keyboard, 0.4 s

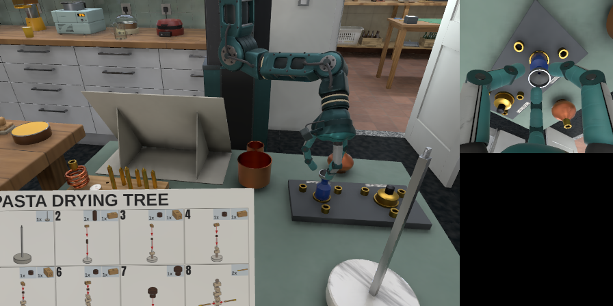R 240 420 629, -1 100 -1, -6 1 100, 38, tips 0 -27 153, 24 14 153, -23 13 153. Base. Camera 550, 0 51 86, 100 1 0

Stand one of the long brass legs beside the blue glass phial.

> a64 r12 s58 e15 x20 thumb 0 7 -2 index -7 -3 -2 middle 6 -3 -3
